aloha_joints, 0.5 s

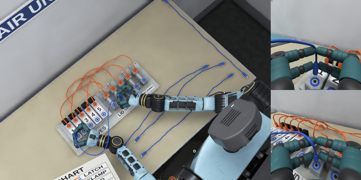R joints 14 2 -39 83 -34 -25 136, 598 40 107, 90 35 -26, 36 -93 0, 0, tips 19 -6 108, 19 7 109, -19 12 109, -19 -12 108. L joints 10 11 -14 73 81 38 24, 635 325 113, 90 42 8, 42 -91 3, 0, tips 19 7 109, 19 -8 109, -19 -11 109, -19 11 109. Torso joints 809. Base. Camera 130 343 1703, 24 -22 -94, -76 -64 -4
[0.170, 0.185, -0.253, 1.270, 1.422, 0.668, 0.427, 0.00, 0.019, 0.007, 0.109, 0.019, -0.008, 0.109, -0.019, -0.011, 0.109, -0.019, 0.011, 0.109, 0.243, 0.027, -0.689, 1.453, -0.588, -0.442, 2.370, 0.00, 0.019, -0.006, 0.108, 0.019, 0.007, 0.109, -0.019, 0.012, 0.109, -0.019, -0.012, 0.108, 0.809, 0.000, 0.000, 0.000]

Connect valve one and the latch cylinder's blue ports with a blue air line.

[0.183, 0.194, -0.273, 1.218, 1.397, 0.676, 0.484, 0.00, 0.019, 0.001, 0.105, 0.019, 0.001, 0.102, -0.019, -0.003, 0.103, -0.019, 0.002, 0.103, 0.259, 0.035, -0.698, 1.424, -0.547, -0.439, 2.358, 0.00, 0.019, -0.005, 0.108, 0.019, 0.005, 0.108, -0.019, 0.010, 0.108, -0.019, -0.010, 0.107, 0.809, 0.000, 0.000, 0.000]
